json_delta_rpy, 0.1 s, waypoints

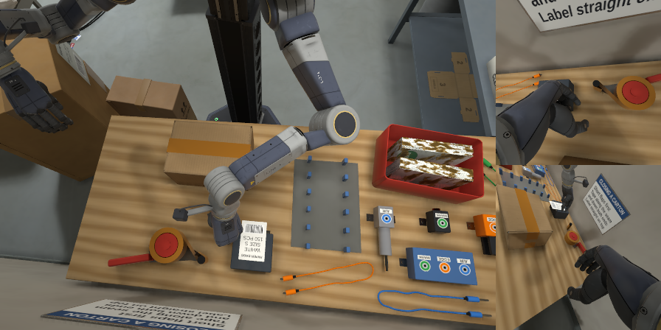R 419 -300 315, 0 0 -100, 64 76 0, 44, tips 15 17 124, 21 76 125, 4 76 125, -12 77 121, -27 79 110. L 579 142 145, -12 -43 -90, -77 -53 35, 21, tips 15 -21 124, 16 -71 125, 6 -44 74, -10 -40 65, -21 -39 59. Base. Camera 622 299 926, -30 -14 -94, -27 96 -5

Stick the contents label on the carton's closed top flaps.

{"right": {"position": {"x": -0.3, "y": -0.5, "z": 0.3}, "thumb": {"thumb_x": 0.2, "thumb_y": 0.1, "thumb_z": -0.2}, "index": {"index_x": 0.0, "index_y": -0.7, "index_z": 0.1}, "middle": {"middle_x": 0.0, "middle_y": -0.4, "middle_z": -0.4}, "ring": {"ring_x": 0.0, "ring_y": -0.2, "ring_z": 0.0}, "little": {"little_x": 0.1, "little_y": -0.2, "little_z": 0.0}}, "left": {"position": {"x": -17.4, "y": 29.2, "z": 4.2}, "rotation": {"roll": -5.1, "pitch": 3.3, "yaw": 6.4}, "thumb": {"thumb_x": 0.0, "thumb_y": 2.0, "thumb_z": 0.0}, "index": {"index_x": 0.0, "index_y": -3.0, "index_z": 0.0}, "middle": {"middle_x": 0.0, "middle_y": 0.0, "middle_z": 1.0}, "ring": {"ring_x": 0.0, "ring_y": 0.0, "ring_z": 1.0}, "little": {"little_x": 0.4, "little_y": 0.7, "little_z": 0.4}}, "base": {"forward": -0.1, "left": 0.1, "turn_left": 0.0}}
